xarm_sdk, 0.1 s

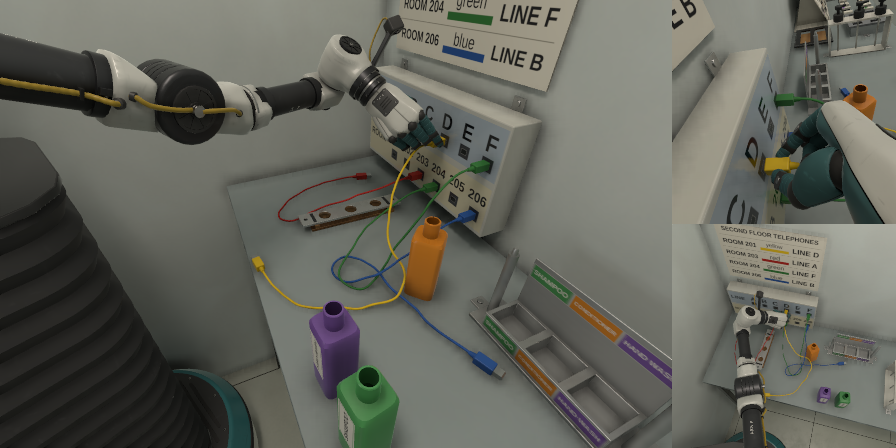R 684 -346 192, 62 -40 -67, -56 -83 -3, 1, tips 12 36 123, 16 60 125, 7 45 63, -10 42 57, -22 42 51. Base. Camera 133 -636 442, 56 57 -60, 70 -71 -2
arm.set_servo_cartesian([684.1, -345.6, 192.0, -177.8, -47.7, -35.6])
arm.set_gripper_position(10)
arm.move_thumb(12.0, 36.3, 122.8)
arm.move_index(15.6, 60.1, 125.4)
arm.move_middle(6.9, 44.7, 62.6)
arm.move_ring(-10.3, 41.9, 56.5)
arm.move_little(-21.6, 41.7, 51.3)
base.move(0.0, 0.0, 0.0)

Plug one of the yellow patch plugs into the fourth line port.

arm.set_servo_cartesian([691.4, -348.2, 191.9, -177.5, -48.0, -35.6])
arm.set_gripper_position(0)
arm.move_thumb(20.6, 66.9, 108.2)
arm.move_index(22.4, 26.0, 108.0)
arm.move_middle(6.8, 44.7, 62.4)
arm.move_ring(-10.5, 42.1, 56.4)
arm.move_little(-21.2, 41.7, 51.1)
